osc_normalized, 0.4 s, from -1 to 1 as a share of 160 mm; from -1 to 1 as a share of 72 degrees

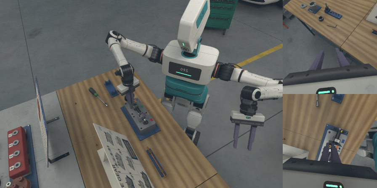R 413 -252 132, 0 0 -100, -91 42 0, 9. L 485 399 192, 54 19 -82, 21 -97 -10, 50. Base. Camera 1046 186 1025, -59 -33 -73, -44 90 -5

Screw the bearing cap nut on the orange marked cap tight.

[0.003, 0.000, 0.005, 0.000, 0.000, 0.002, 0.65, 0.000, 0.000, 0.000, 0.000, 0.000, 0.000, 0.22, 0.000, 0.000, 0.000]
